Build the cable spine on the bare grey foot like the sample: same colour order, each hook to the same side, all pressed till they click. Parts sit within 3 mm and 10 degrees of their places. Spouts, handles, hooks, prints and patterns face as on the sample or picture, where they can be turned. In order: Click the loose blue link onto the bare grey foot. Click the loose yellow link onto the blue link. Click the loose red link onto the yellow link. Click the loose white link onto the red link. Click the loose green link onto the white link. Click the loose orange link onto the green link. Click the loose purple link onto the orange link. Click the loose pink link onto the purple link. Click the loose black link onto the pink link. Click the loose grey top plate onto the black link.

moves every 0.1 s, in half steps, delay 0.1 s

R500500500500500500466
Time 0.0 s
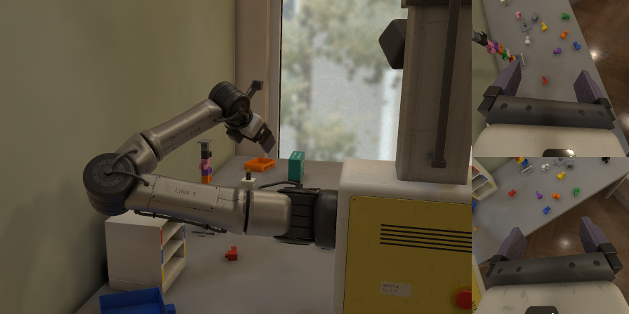C515 R618581574436557551562500578094e702611527 L512575566535563569575526439094e438581488

R494502504501500498500
R484504508502498496500
R466510519503496493500
R447520530505494487500
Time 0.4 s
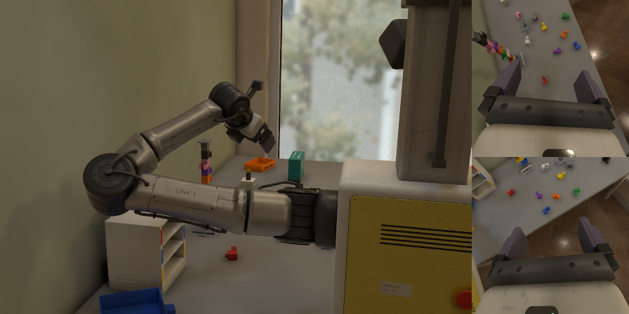C515 R614582576437559551561498579080e699610529 L512575566535563569575526439094e438581488

R433532538505492483500
R426544539506492481500
R426552539508492481500
R427560537508490481500
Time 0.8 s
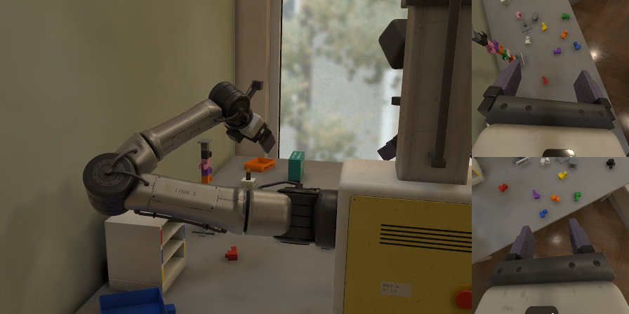C515 R599591584442565550555486582060e687609537 L512575566535563570575526439094e438581488

R432566535505490483500
R435570532503490482500
R439574529503488482500
R442578526502486484500
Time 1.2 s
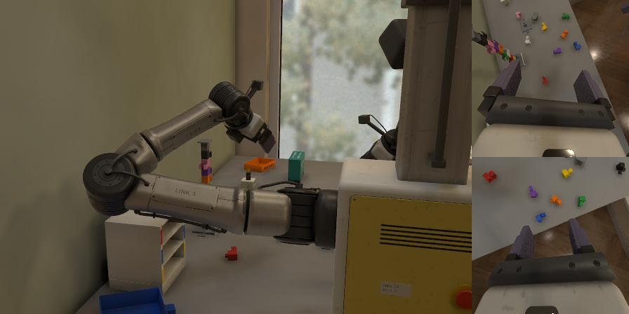C515 R585606592447571547546477586060e676611542 L512575566535563570575526439094e438581488

R447584524498484488500
R451586519493482495500
R455590514490482503500
R461592512490484509500
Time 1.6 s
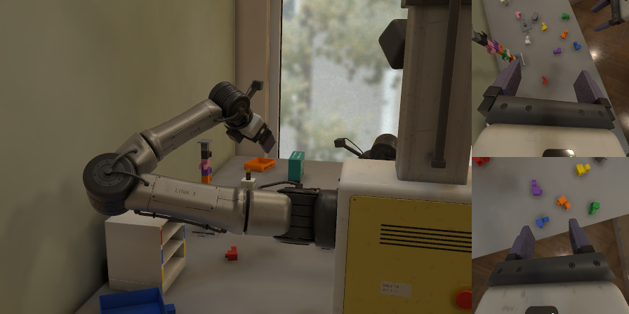C515 R573627596444575536532480593060e667619543 L512575566535563570575526439094e438581488

R468592511489486511500
R474592507489488511500
R479584504491490511500
R487570501494492510500
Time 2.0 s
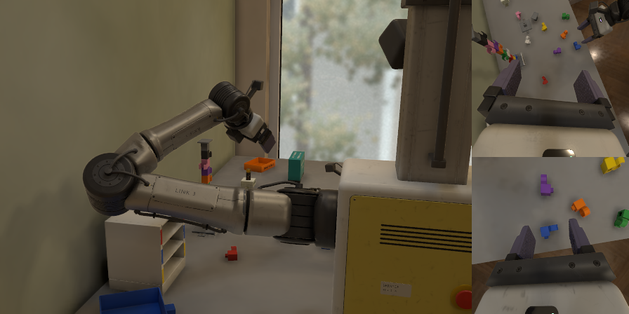C515 R568644598436572526526488596060e662631541 L512575566535563569575526439094e438581488

R493546501497494507500
R497524501498498504500
R499508502499500502500
R500502500
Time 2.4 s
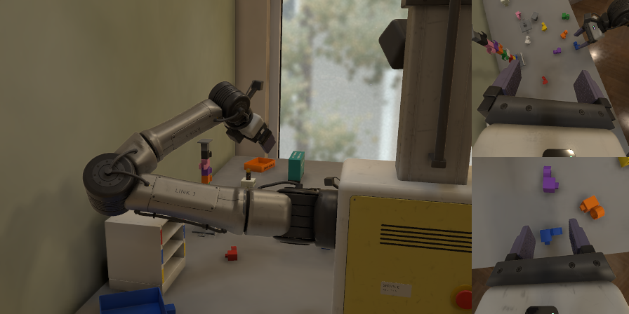C515 R567650598433570523524491597060e661635539 L512575566535563569575526439094e438581488

hold
hold
R500504500
R500510500
R500522500
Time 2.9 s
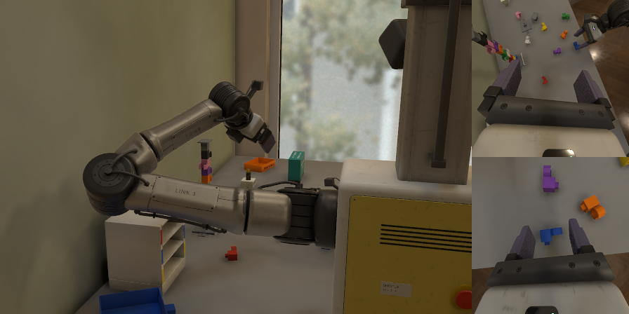C515 R567651598433570523524491597060e661636539 L512575566535563570575526439094e438581488

R502532501
R502536501
R500532500500500500492
R500526500
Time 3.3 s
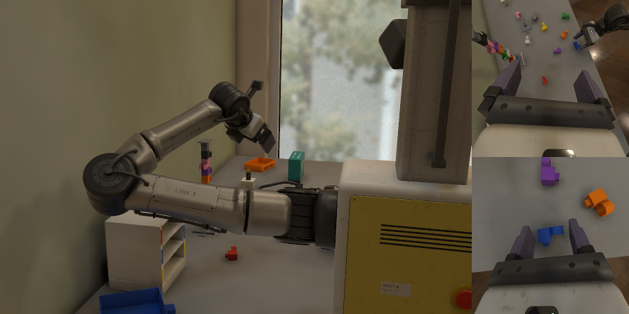C515 R567658598433570523524491597060e661639537 L512575566535563569575526439094e438581488

R500516500
hold
R500502500500500500492
hold
